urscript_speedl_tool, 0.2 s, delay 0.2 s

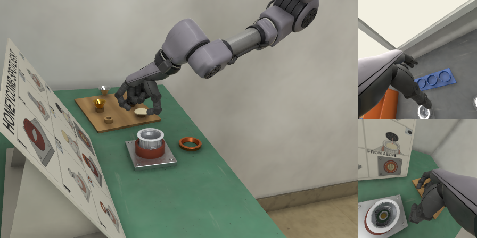R -78 356 764, -3 100 -5, -91 0 42, 26, tips 16 18 109, 23 75 110, 5 43 74, -11 40 66, -27 38 60. L 163 182 -132, 0 100 0, 84 0 55, 96, tips 15 12 123, 26 -105 124, 5 -106 125, -16 -106 122, -40 -102 103. Base. Camera 437, 3 43 90, 100 -6 0

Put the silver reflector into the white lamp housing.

speedl(in_tool([-0.135, 0.192, 0.014, 0.01, -0.02, 0.17]), a=5) # right
rq_move(181) # right
set_thumb([0.000, 0.000, 0.000]) # right
set_index([0.000, 0.000, 0.000]) # right
set_middle([0.000, 0.000, 0.000]) # right
set_ring([0.000, 0.000, 0.000]) # right
set_little([0.000, 0.000, 0.000]) # right
speedl(in_tool([0.000, 0.000, 0.000, 0.00, 0.00, 0.00]), a=5) # left
rq_move(0) # left
set_thumb([0.000, 0.000, 0.000]) # left
set_index([0.000, 0.000, 0.000]) # left
set_middle([0.000, 0.000, 0.000]) # left
set_ring([0.000, 0.000, 0.000]) # left
set_little([0.000, 0.000, 0.000]) # left
set_base([0.000, 0.000, 0.00])
